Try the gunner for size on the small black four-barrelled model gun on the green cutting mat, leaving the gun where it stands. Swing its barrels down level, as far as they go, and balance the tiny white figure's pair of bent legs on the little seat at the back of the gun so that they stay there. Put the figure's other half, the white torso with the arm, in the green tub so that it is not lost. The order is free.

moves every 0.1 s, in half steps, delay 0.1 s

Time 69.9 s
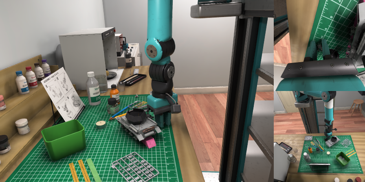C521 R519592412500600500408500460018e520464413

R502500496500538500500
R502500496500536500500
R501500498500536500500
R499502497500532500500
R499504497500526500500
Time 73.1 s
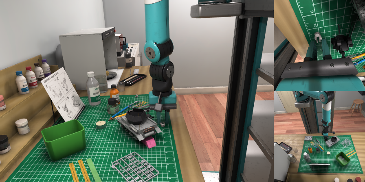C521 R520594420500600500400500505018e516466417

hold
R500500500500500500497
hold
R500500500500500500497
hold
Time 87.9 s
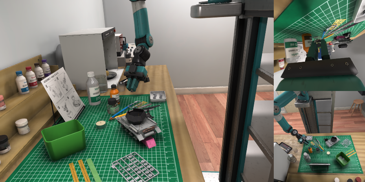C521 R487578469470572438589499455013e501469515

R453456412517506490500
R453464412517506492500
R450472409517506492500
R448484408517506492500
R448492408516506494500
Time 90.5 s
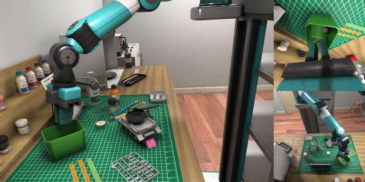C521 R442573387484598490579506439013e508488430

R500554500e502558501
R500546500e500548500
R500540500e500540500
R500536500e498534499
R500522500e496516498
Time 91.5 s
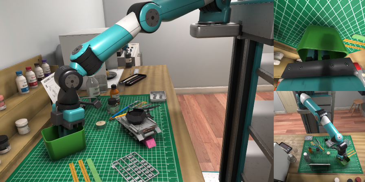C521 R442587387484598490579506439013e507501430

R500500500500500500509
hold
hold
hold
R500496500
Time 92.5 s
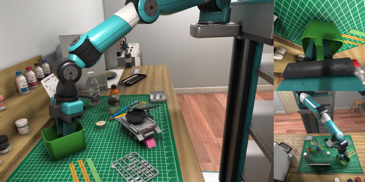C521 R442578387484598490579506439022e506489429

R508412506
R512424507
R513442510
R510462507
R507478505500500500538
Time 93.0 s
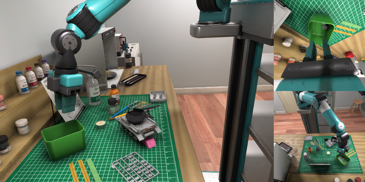C521 R445560389484598489579506439022e508469430

R504492502
hold
hold
R500500500
hold
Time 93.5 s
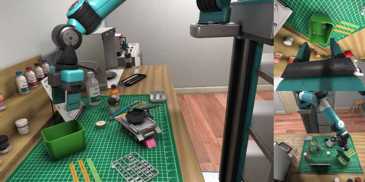C521 R445559389484598489579506439060e508468430

hold
hold
hold
hold
hold
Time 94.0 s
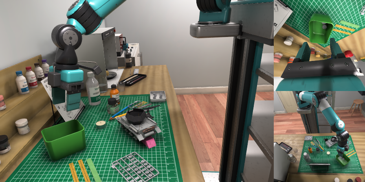C521 R445559389484598489579506439060e508468430

done
